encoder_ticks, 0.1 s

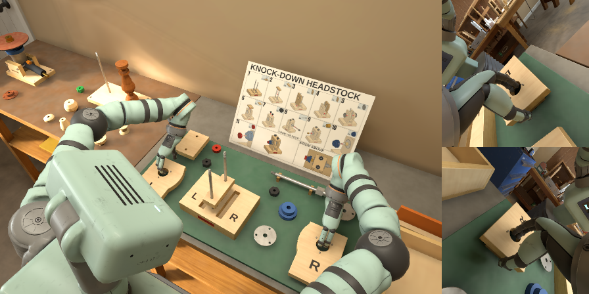R joints 91 49 -95 63 -106 131 -19, 504 -266 53, 0 0 -100, -100 -1 0, 55, tips 13 6 104, 20 73 105, 6 73 105. L joints 91 51 -96 64 -105 130 -19, 500 274 53, 0 0 -100, 100 1 0, 55, tips 13 -6 105, 20 -73 106, 6 -73 105. Torso joints 241. Base. Camera -19 -259 908, 57 36 -74, 50 -87 -3
3078,2607,972,2759,840,3537,1828,55,13,6,104,20,73,105,6,73,105,3081,2623,959,2773,857,3524,1836,55,13,-6,105,20,-73,106,6,-73,105,241,0,0,2048

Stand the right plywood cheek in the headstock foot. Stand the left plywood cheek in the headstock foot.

3068,2602,974,2754,840,3526,1831,55,13,6,105,20,73,105,6,74,105,3071,2618,962,2769,857,3513,1841,55,13,-5,105,20,-73,106,5,-73,105,241,0,0,2048
